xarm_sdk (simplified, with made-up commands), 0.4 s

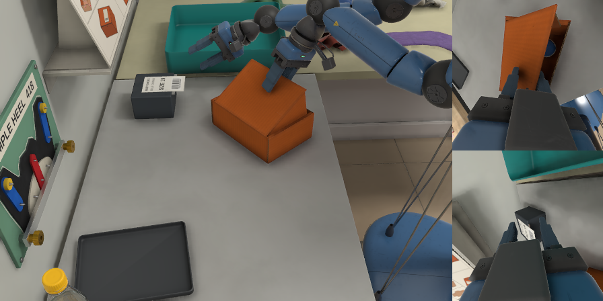R 781 -222 107, 86 9 -50, -49 -5 -87, 48. L 561 -51 135, 46 11 -88, -62 -67 -41, 37. Base. Camera 538 1001 826, 11 -75 -65, -99 -11 -3
right.set_servo_cartesian([781.3, -222.5, 106.8, -119.8, 0.0, -83.9])
right.set_gripper_position(437)
left.set_servo_cartesian([561.2, -50.9, 134.7, -155.3, -13.9, -49.1])
left.set_gripper_position(334)
base.move(0.0, 0.0, 0.0)

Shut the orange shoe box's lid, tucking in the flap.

right.set_servo_cartesian([781.5, -222.6, 106.5, -119.8, 0.0, -83.9])
left.set_servo_cartesian([551.7, -60.1, 118.7, -155.3, -13.9, -49.5])
left.set_gripper_position(648)
